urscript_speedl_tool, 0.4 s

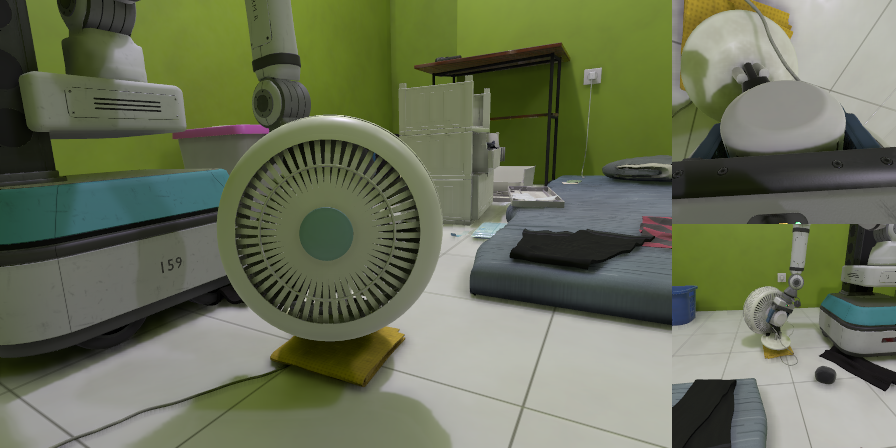R 2 134 579, 37 89 -28, 92 -38 0, 87. Camera 309, -1 19 98, 100 5 0

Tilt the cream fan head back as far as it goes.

speedl(in_tool([0.042, 0.005, -0.017, -0.01, -0.28, -0.11]), a=5)
rq_move(75)
